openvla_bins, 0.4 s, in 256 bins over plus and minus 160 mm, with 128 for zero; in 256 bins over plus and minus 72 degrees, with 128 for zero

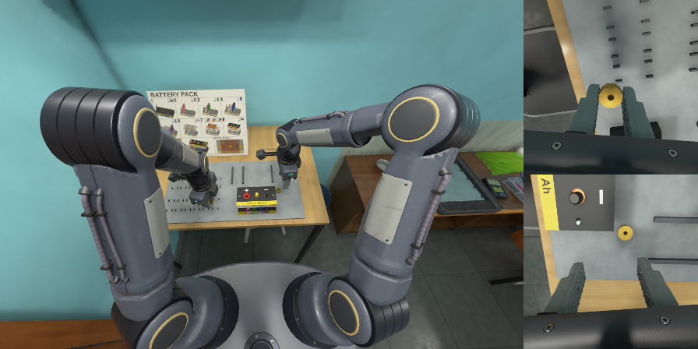R 82 17 736, -1 59 81, -15 -80 58, 53. L -193 101 732, 0 59 81, 21 -79 57, 23. Base. Camera 742, 0 -59 -81

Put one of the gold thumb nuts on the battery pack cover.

140 122 130 127 128 127 78 195 103 120 128 100 89 1 128 128 128
